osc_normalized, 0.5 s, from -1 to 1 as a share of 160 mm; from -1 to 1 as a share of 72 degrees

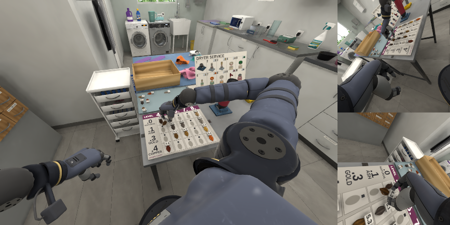R 423 -333 63, 0 0 -100, 98 22 0, 10, tips 16 28 124, 16 62 125, 7 45 63, -10 43 56, -22 42 50. L 374 29 110, 2 -4 -100, -31 95 -5, 18, tips 15 -23 124, 15 -70 125, 6 -44 75, -10 -40 66, -22 -39 59. Base. Head -43 46. Camera 109 -55 552, 51 -47 -72, -68 -73 0

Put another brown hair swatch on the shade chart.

[-0.231, 0.275, -0.009, 0.006, 0.000, 0.502, 1.00, 0.000, 0.000, 0.000, 0.000, 0.000, 0.000, 0.000, 0.000, 0.000, 0.000, 0.000, 0.000, 0.000, 0.000, 0.000, 0.000, 0.000, 0.000, 0.000, 0.000, 0.000, 0.62, 0.000, 0.000, 0.000, 0.000, 0.000, 0.000, 0.000, 0.000, 0.000, 0.000, 0.000, 0.000, 0.000, 0.000, 0.000, 0.000, 0.000, 0.000, 0.000, 0.000]
